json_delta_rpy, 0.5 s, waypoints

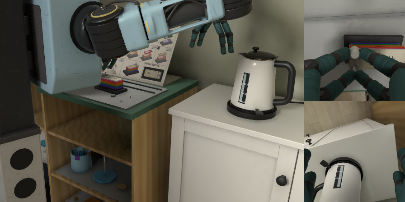R 507 -160 261, 0 0 -100, 0 100 0, 112, tips 19 -66 131, 19 66 131, -19 66 131, -19 -66 131. L 418 332 105, 2 0 -100, 21 -98 0, 9, tips 19 13 131, 19 -12 131, -19 -5 131, -19 7 131. Base. Camera -339 -850 463, 62 71 -35, 76 -65 2

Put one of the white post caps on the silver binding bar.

{"right": {"position": {"x": 0.6, "y": -0.1, "z": -0.3}}, "left": {"position": {"x": -30.5, "y": -6.9, "z": -6.4}, "rotation": {"roll": -0.2, "pitch": 0.9, "yaw": 0.1}, "grip": 0.00, "thumb": {"thumb_x": 0.0, "thumb_y": -3.2, "thumb_z": -1.6}, "index": {"index_x": 0.0, "index_y": 6.7, "index_z": -2.5}, "middle": {"middle_x": 0.0, "middle_y": 5.9, "middle_z": -3.1}, "ring": {"ring_x": 0.0, "ring_y": -6.1, "ring_z": -2.3}}, "base": {"forward": 0.0, "left": 0.1, "turn_left": 0.0}}
